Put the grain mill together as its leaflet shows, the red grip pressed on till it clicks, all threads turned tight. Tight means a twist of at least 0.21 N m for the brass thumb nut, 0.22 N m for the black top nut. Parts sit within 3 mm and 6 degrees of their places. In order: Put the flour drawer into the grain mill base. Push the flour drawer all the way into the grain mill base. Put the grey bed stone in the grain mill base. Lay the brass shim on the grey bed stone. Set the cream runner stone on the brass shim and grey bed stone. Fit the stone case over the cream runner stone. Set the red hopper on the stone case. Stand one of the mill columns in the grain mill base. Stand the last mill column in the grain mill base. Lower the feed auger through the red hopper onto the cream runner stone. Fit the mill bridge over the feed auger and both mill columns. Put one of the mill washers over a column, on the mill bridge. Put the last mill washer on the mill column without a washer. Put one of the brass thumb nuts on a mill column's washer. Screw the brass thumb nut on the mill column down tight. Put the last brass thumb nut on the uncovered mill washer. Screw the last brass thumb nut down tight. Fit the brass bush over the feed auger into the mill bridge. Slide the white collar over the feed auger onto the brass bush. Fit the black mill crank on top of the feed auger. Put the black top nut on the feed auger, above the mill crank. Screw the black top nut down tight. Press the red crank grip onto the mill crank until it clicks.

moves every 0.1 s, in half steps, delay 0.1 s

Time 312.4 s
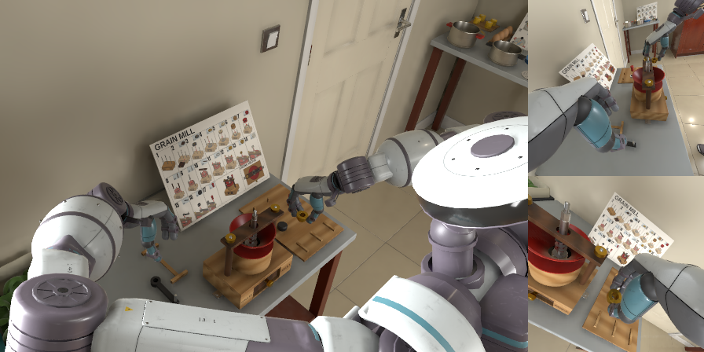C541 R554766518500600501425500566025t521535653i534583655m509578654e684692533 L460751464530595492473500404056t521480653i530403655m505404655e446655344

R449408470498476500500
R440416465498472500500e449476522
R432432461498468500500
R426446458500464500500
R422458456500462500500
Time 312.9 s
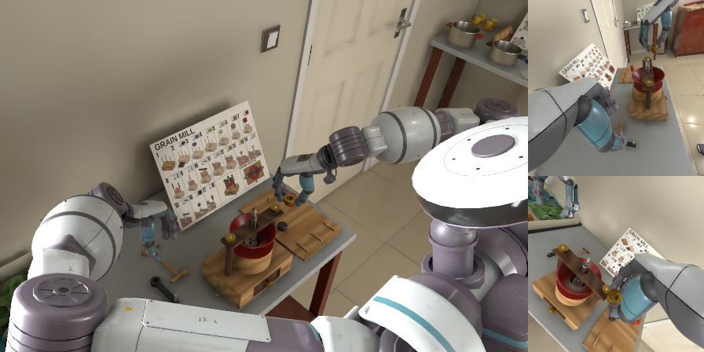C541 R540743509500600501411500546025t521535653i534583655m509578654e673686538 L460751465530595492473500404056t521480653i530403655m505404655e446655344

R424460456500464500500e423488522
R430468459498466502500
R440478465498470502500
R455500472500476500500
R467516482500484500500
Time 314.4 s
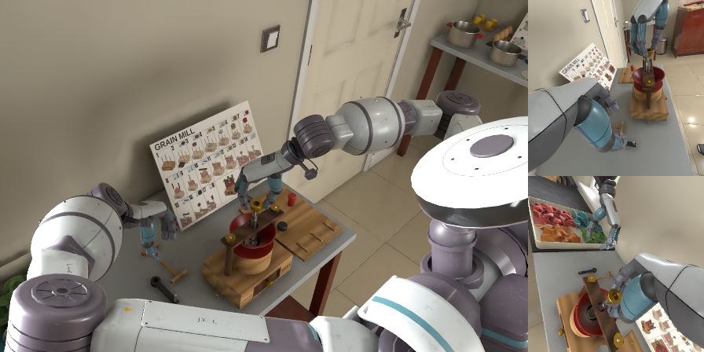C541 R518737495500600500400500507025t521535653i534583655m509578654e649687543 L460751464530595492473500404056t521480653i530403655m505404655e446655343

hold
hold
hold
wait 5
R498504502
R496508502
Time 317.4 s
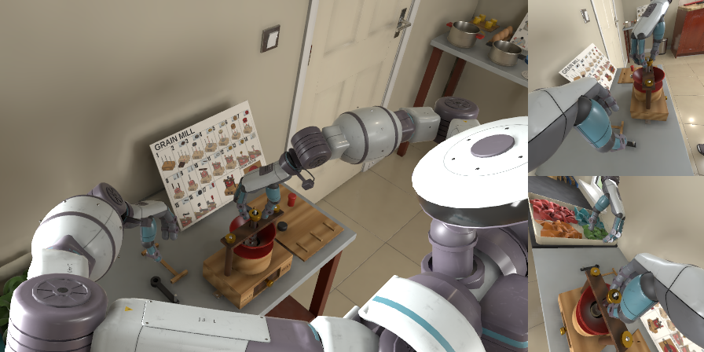C541 R518747496500600498400500507025t521534653i534582655m509578654e650691542 L460751464530595492473500404056t521480653i530403655m505404655e446655344

Rt502517495
hold
hold
hold
hold
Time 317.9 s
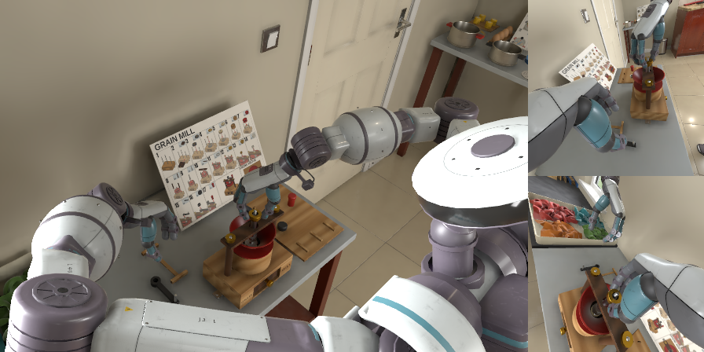C541 R518747496500600498400500507025t521535653i534582655m509578654e650691542 L460751464530595492473500404056t521480653i530403655m505404655e446655344

Rt503518495i498486496
R500496498t503519495m500496499
R498494498502500500500
hold
R500502500502500500500
R500508500
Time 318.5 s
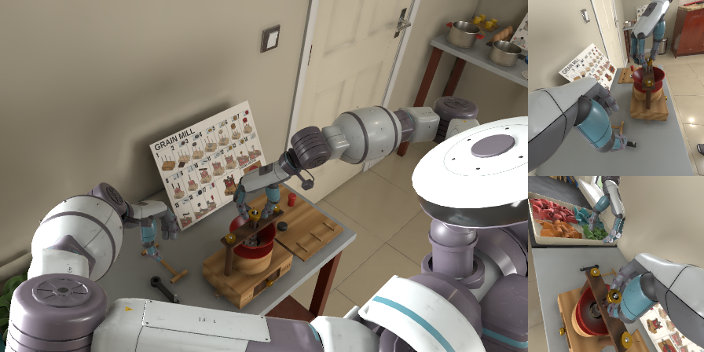C541 R517747496500600499400500507025t521535653i534582655m509578654e649691542 L460751464530595492473500404056t521480653i530403655m505404655e446655344

R500510500t503518495
R500510500
R500508500
R500508500
R500508500
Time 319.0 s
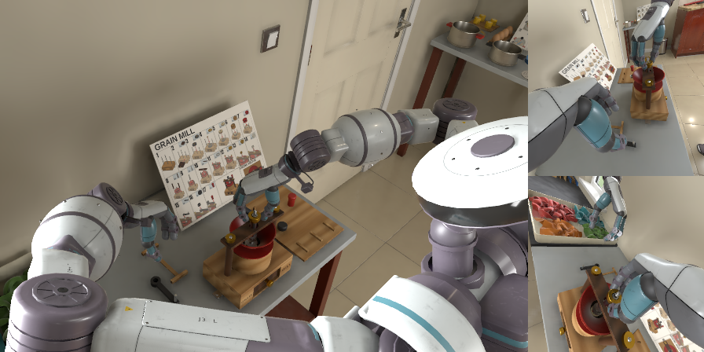C541 R517749496500600499400500507025t521535653i534582655m509578654e649692542 L460751465530595492473500404056t521480653i530403655m505404655e446655344

R500510500t503517495m500497498
R500510500
R500508500
R500508500t503519495i498485496m500496499
R500508500t503522494i498484496m500495499
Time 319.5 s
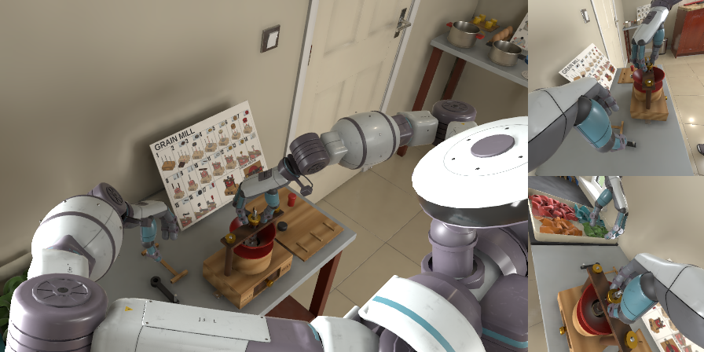C541 R517751496500600499400500507025t521535652i534582655m509578654e649693542 L460751464530595492473500404056t521480653i530403655m505404655e446655344

R500508500i497484495
R500508500t503520494i497484495
R500508500t503518495i497485495m500496498
R500508500t503517496
R500508500i498486496
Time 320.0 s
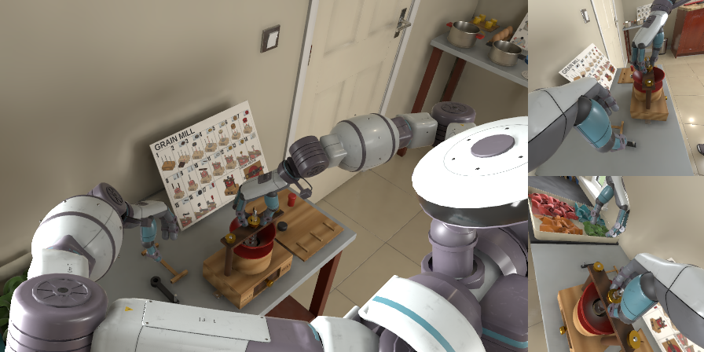C541 R517754496500600499400500507025t521535653i533583655m509578654e649694542 L460751464530595492473500404056t521480653i530403655m505404655e446655344

R500510500t503519495i498485496m500496499
R500500500t504521494
hold
R500500500m500495498
hold
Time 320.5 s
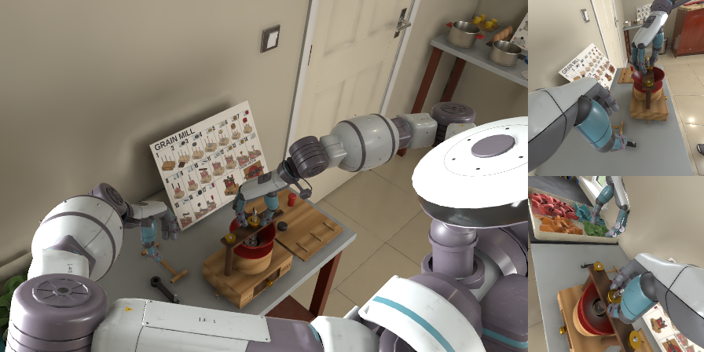C541 R517754496500600499400500507025t521535653i533582655m509578654e649695542 L460751465530595492473500404056t521480653i530403655m505404655e446655344

hold
hold
Rt502516496i498486496m500498500
R502496500
R502494500500500502500
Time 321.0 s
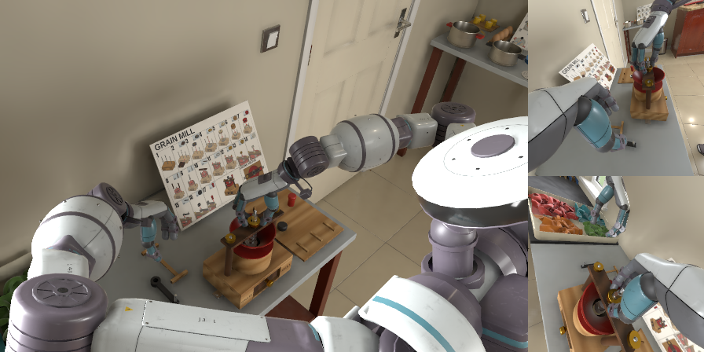C541 R517754496500600499400500507025t521535653i533583655m509578654e649695542 L460751464530595492473500404056t521480653i530403655m505404655e446655344

R502496502500500504500m500497499
R504502502498500504500
R502508500t503515496i498487496
R500510500t503514496m500498499
R500508500
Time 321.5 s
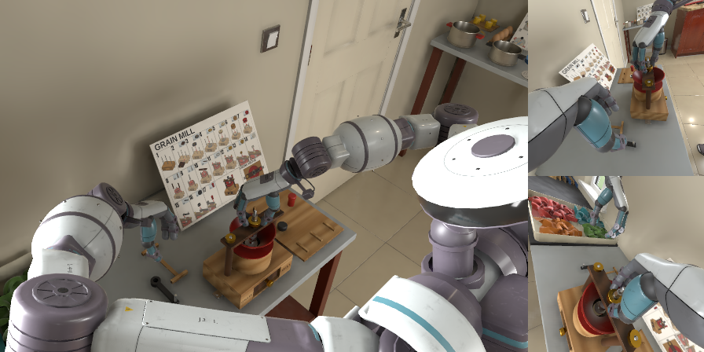C541 R518754496497600498400498507025t521535653i533582655m509578655e651695542 L460751464530595492473500404056t521480653i530403655m505404655e446655343

R500500500t503516496m500497499
hold
hold
hold
hold
hold
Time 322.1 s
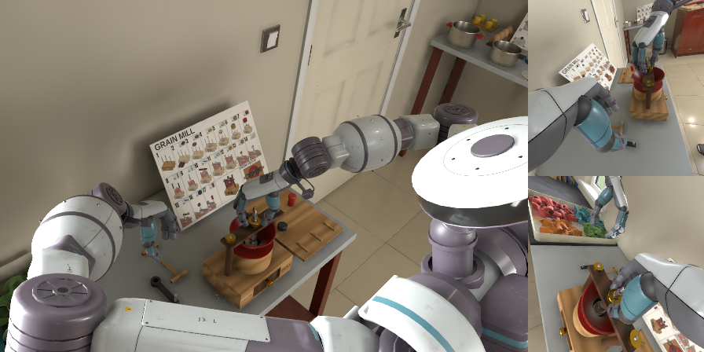C541 R518754496498600498400498507025t521535652i533583655m509578654e651695542 L460751465530595492473500404056t521480653i530403655m505404655e446655344

R500498502t503520494i498484495m500495498
R500496502
R500494502502500502500
R502498502t503520494
R502504500502500502500
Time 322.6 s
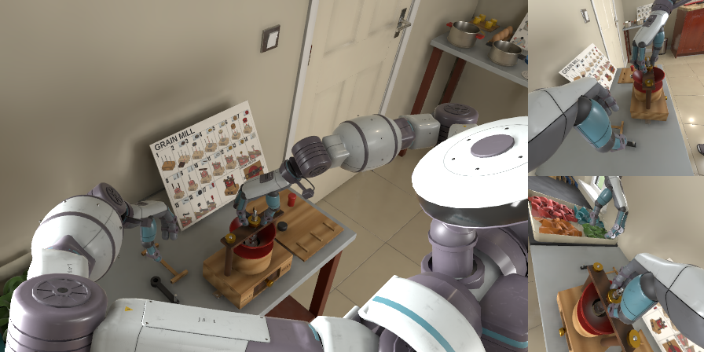C541 R518753496497600499400497507025t521535652i534582655m509578654e651695542 L460751464530595492473500404056t521480653i530403655m505404655e446655343

R500508500
R500508502
R500500500
R500500502
hold
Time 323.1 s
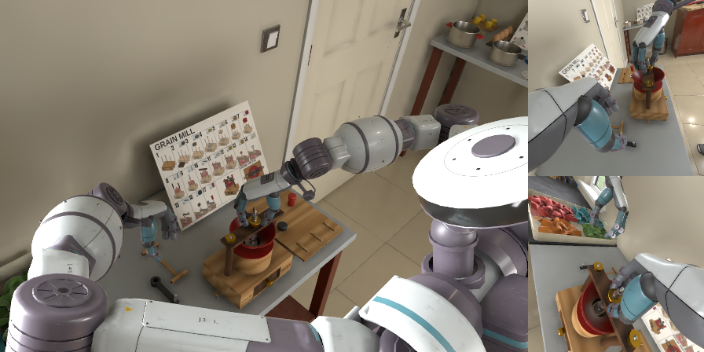C541 R518754496497600500400497507024t521535652i534583655m509578654e652695541 L460751464530595492473500404056t521480653i530403655m505404655e446655344

hold
R500500500
hold
Rt502521494i498483495
R500498502498500502500
R500494502
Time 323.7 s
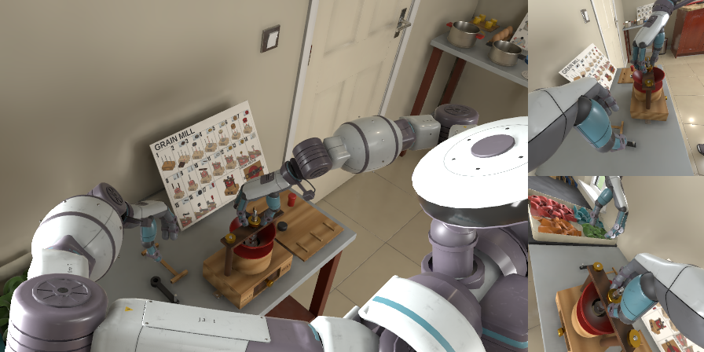C541 R518754496496600500400496507024t521535652i534583655m509578654e652695542 L460751464530595492473500404056t521480653i530403655m505404655e446655344

R498496500496500502500t503520495
R498500500496500502500
R498506500
R500508500t503519495i497485495m500497499
R500508500t503518495
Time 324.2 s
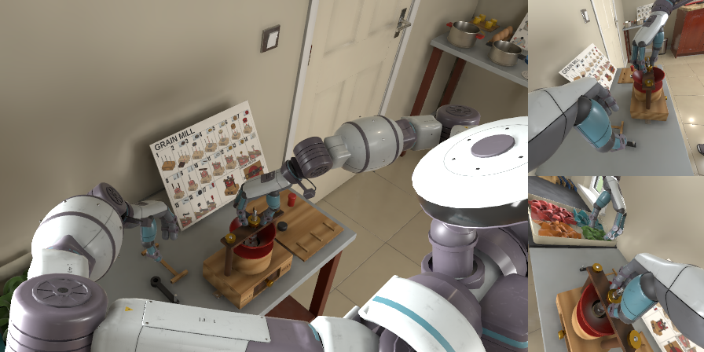C541 R517754496495600497400495507025t521535653i534582655m509578654e653696541 L460751464530595492473500404056t521480653i530403655m505404655e446655344

R500500500t503517496i497486496
hold
hold
hold
hold
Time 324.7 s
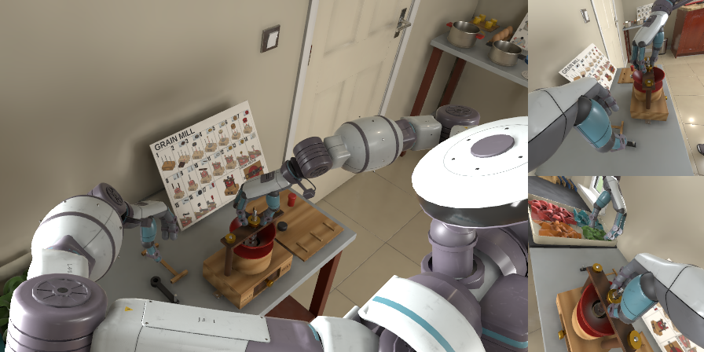C541 R517754496495600497400495507025t521534653i533582655m509578654e653696541 L460751465530595492473500404056t521480653i530403655m505404655e446655344

hold
Rt502509498i499493498m500499500
Rt500499500i500499500m500499500
Ri500501500m500501500
hold
Rt500499500i500501500m500502500
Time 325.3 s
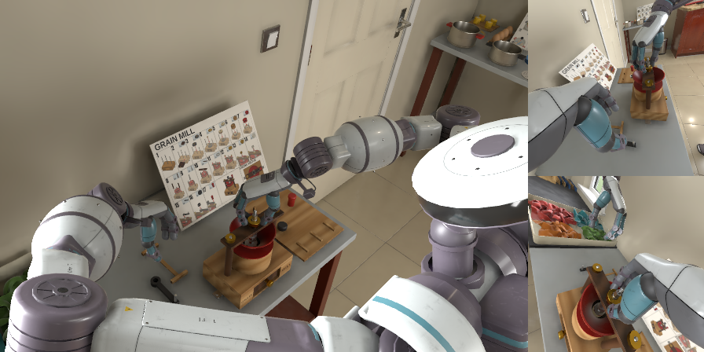C541 R517754496495600497400495507028t521533653i533584655m509579654e653696541 L460751464530595492473500404056t521480653i530403655m505404655e446655344

hold
Rt500495500i500504500m500505500
Rt500490500i500508500m500511500
Rt500489500m500511500
Rt501491500i500503500
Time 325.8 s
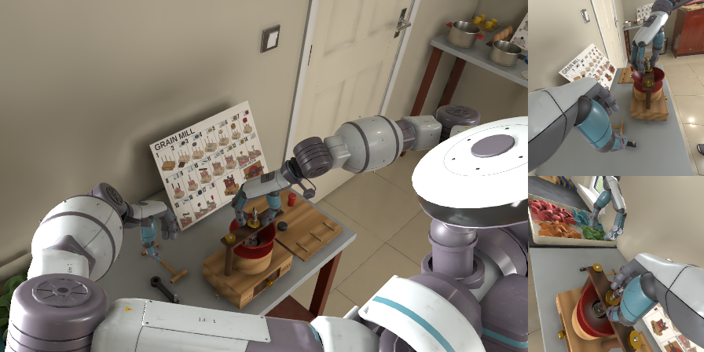C541 R517754496495600497400495507042t521526653i533591655m509588654e653696541 L460751464530595492473500404056t521480653i530403655m505404655e446655344

Rt501496500
Rt500501500
R502486506500502500500t500504500
R505460516500504500500
R514448541500510500500
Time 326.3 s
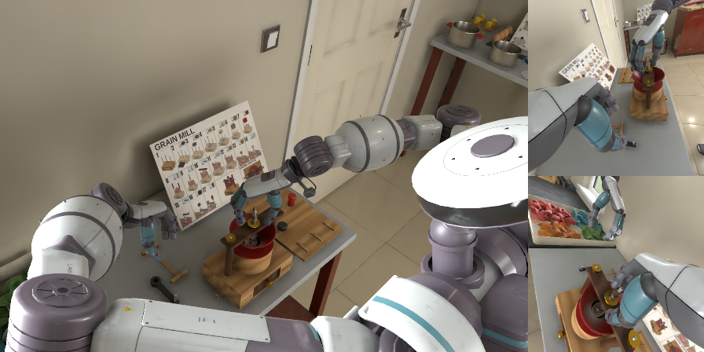C541 R518752497495600497400495508048t522523653i533592655m509592654e653696541 L460751464530595492473500404056t521480653i530403655m505404655e446655344

R528460573500516498500
R530482575500516498500
R516494541500510498500
hold
hold
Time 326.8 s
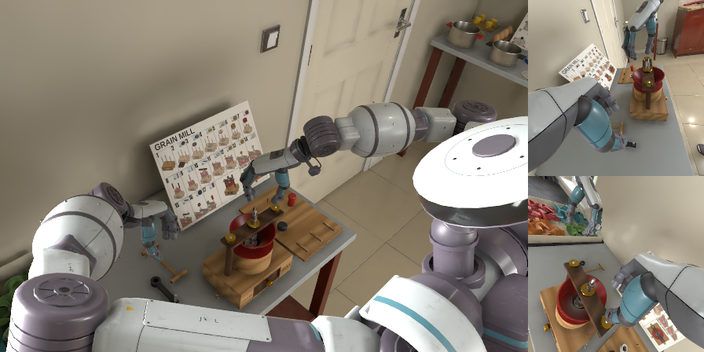C541 R523745510495600497402496519047t522524653i533592655m509592654e661691541 L460751465530595492473500404056t521480653i530403655m505404655e446655343

R498500498
hold
R502500506t500501500i500497500m500498500
R511502525500506500500t500499500i500499500m500499500e514490497
R518506549502512500500t500509499i500495499m500495499
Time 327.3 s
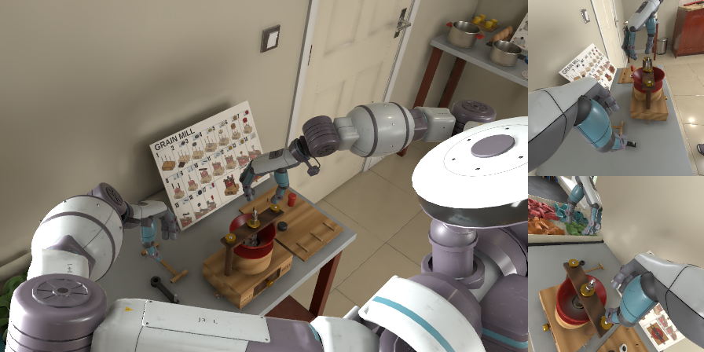C541 R522745511496600498402496519046t522524653i533590655m509591654e661691541 L460751464530595492473500404056t521480653i530403655m505404655e446655343

R523528563502516498500t500501500i500498500m500499500
R527556567500516498500
R525576567500514498500t501512498i500493499m500494499
R525582563502514498500t500500501i501500500m500499500
R523584559502514498500t500498501i500502500e514518493
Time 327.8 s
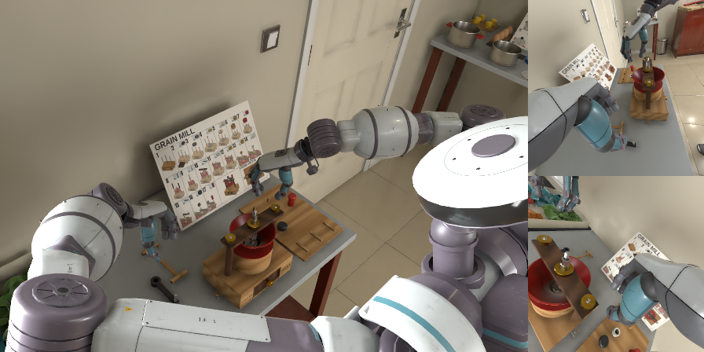C541 R528757528497600499405498532032t522533652i533584654m509586654e668692539 L460751464530595492473500404056t521480653i530403655m505404655e446655344

R523584559502514498500t499494501e512518493
R521582559502514500500e508520494
R523584559502514500500
R523584559502514498500
R523584557502514498500
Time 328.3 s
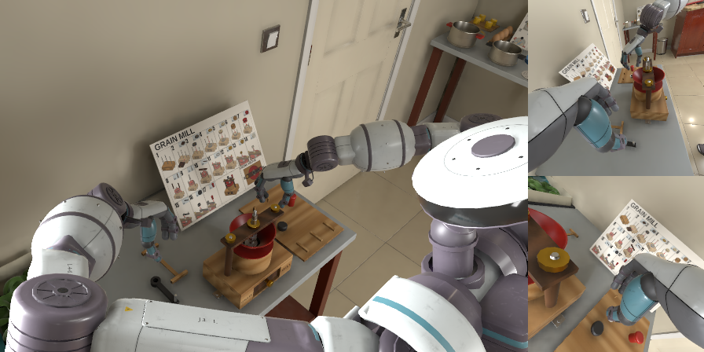C541 R534779543499600500410499544040t521528653i533588655m509588654e671698537 L460751464530595492473500404056t521480653i530403655m505404655e446655343

R518580551502512498500
R516576543502510500500
R509556528502506500500e492516498
R507536512
R500512504502502500500
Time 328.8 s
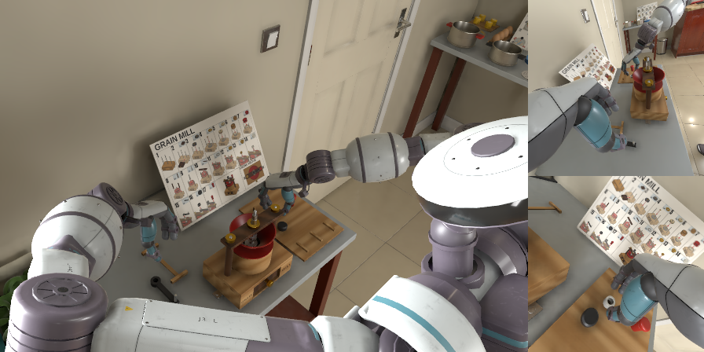C541 R538798554500600500414500551040t521527653i533588655m509588654e670705536 L460751465530595492473500404056t521480653i530403655m505404655e446655344

hold
hold
hold
R500516498
R498528498
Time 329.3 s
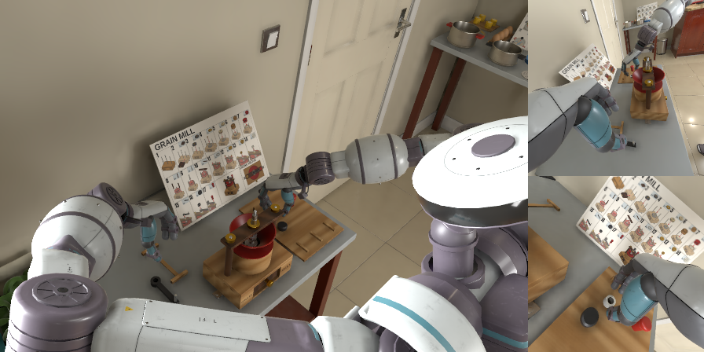C541 R538799555500600501415500552040t521527653i533588655m509588654e669705536 L460751464530595492473500404056t521480653i530403655m505404655e446655344

R498532498498500500500
R498524500
hold
R502504500
hold
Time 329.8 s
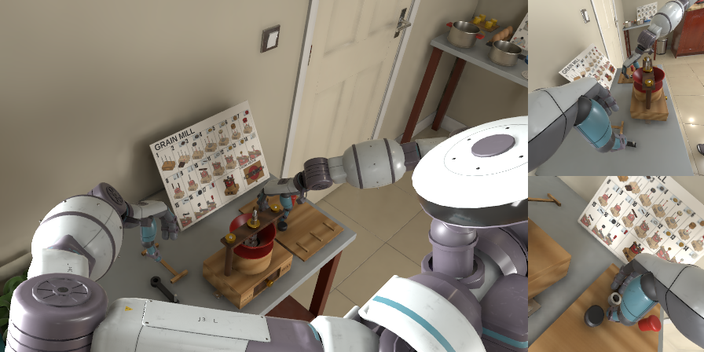C541 R537804554500600500415500552040t521527653i533588655m509588654e668708535 L460751464530595492473500404056t521480653i530403655m505404655e446655344

hold
Rt500503500i500499500m500499500
Rt500506500i500495500m500495500
Rt500509500i500492500m500492500
Rt500511500i500490500m500490500
Rt501508498i500497499m500497499
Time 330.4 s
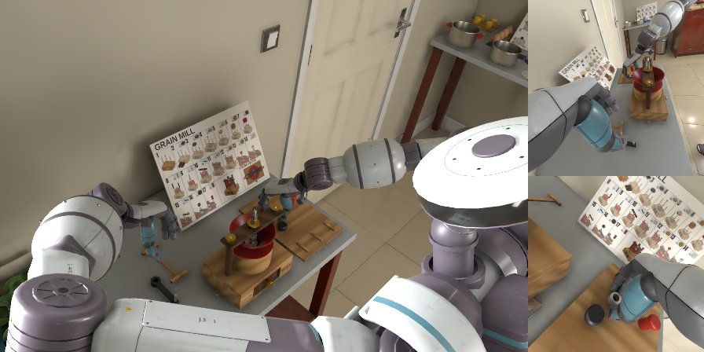C541 R538804554500600500415500552029t521533654i533582655m509582654e668708535 L460751464530595492473500404056t521480653i530403655m505404655e446655344

Rt502523493i499490497m499491496
Rt504536486i498483494m499484493
Rt504536486i497480494m499482493
Rt504534486
hold
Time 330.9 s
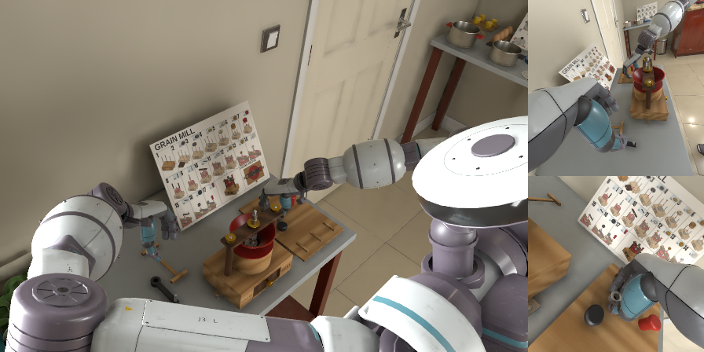C541 R537804554500600500415500552016t522541652i533578654m509577653e668708535 L460751464530595492473500404056t521480653i530403655m505404655e446655344

R500500500
R500490502t503528489i498484494m499486494
R500476500t502527489i498485494
R498456496t502526490i498485495m499487495
R495442488500498500500i498486495
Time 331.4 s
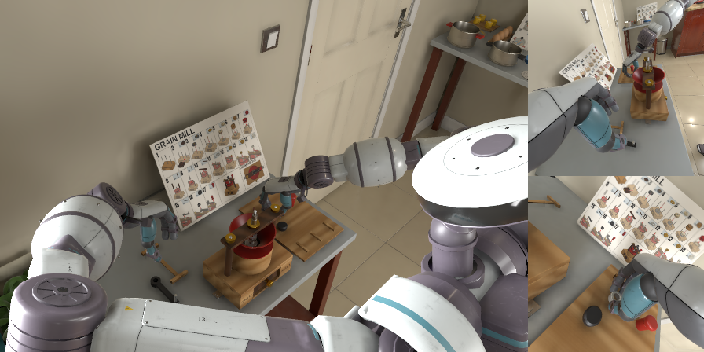C541 R537801554500600500415500552017t522540652i533578654m508577653e669707535 L460751465530595492473500404056t521480653i530403655m505404655e446655344

R489430475500494500500t502528489i498485495m500487494e506470506
R484424459500492500500e500468508
R480418449500492500500
R479418441498490500500
R477414439500490500500
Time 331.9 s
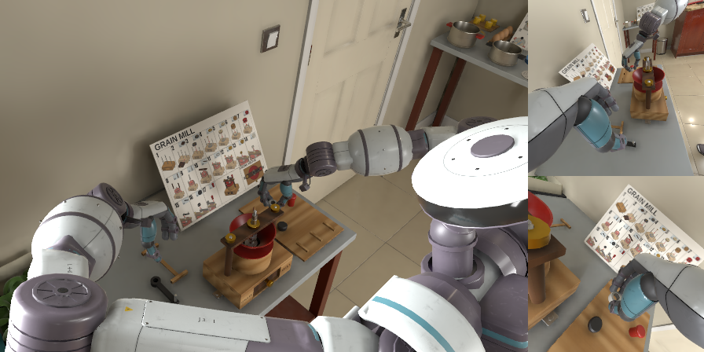C541 R534782545499600500412499547017t522540652i534578654m509578654e670700537 L460751464530595492473500404056t521480653i530403655m505404655e446655344

R477414439500490498500
R475416441498490498500e483472511
R475416441498488500500
R475414441498488500500
R477418437498490500500
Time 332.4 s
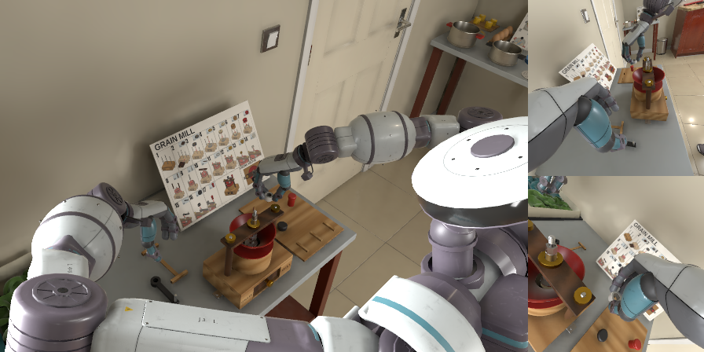C541 R529759529500600500408499538017t522540652i534578654m509578654e668694539 L460751464530595492473500404056t521480653i530403655m505404655e446655344

R475422433500490500500t502527490
R472430427500488498500e461478514
R470434423498486498500e451478512
R468442421498486500500e446482511
R470454425500488500500e448488510
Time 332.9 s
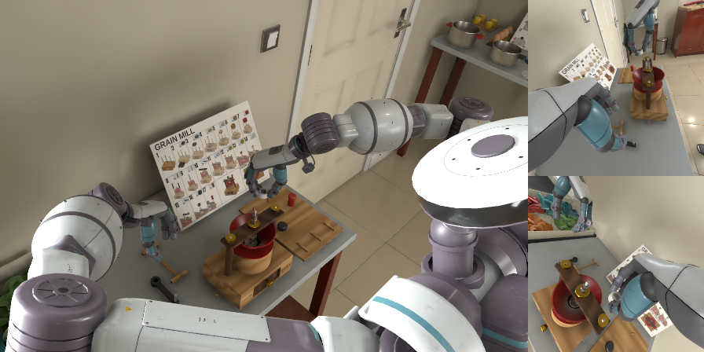C541 R522740510500600500404500528017t522540652i534578654m509577654e658689541 L460751464530595492473500404056t521480653i530403655m505404655e446655344

R475470431500488500500e450494508
R481494447498490500500e460502504
R486514465498494500500
R493520480
R498514492500498500500
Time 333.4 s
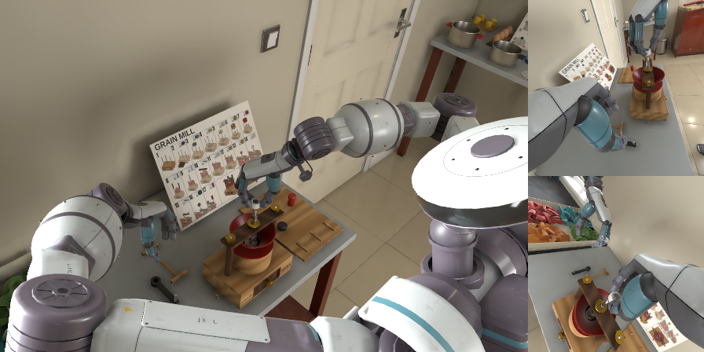C541 R517737495500600500402500520017t522540652i534578654m509577654e647688543 L460751464530595492473500404056t521480653i530403655m505404655e446655344

hold
hold
hold
R500504500
R502508500498500500500
R504510498
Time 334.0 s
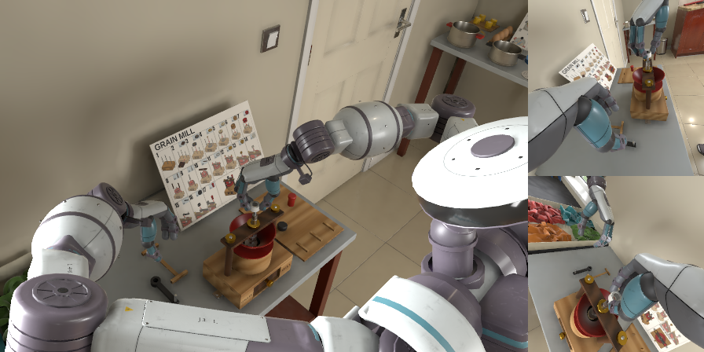C541 R517738495500600500402500519017t522540652i534578654m509577654e646690543 L460751464530595492473500404056t521480653i530403655m505404655e446655343

R504510498498500500500
R504510498
R502512500
R500512500
R500512500
